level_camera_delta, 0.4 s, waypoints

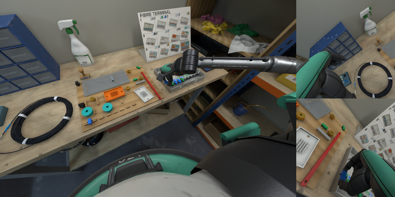R 107 390 389, 15 98 9, -46 -1 89, 11, tips 15 28 124, 15 63 125, 7 45 63, -10 43 56, -22 42 51. L -463 63 133, 1 100 0, 45 0 -89, 96, tips 15 12 123, 21 -106 124, 4 -106 125, -13 -107 122, -28 -104 102. Base. Head -18 52. Camera 1365, 1 82 57, 100 -2 0

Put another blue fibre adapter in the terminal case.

R608503563505500494489t501514496i502486496m500499500r500500500l501499501 L500500500 B500500500
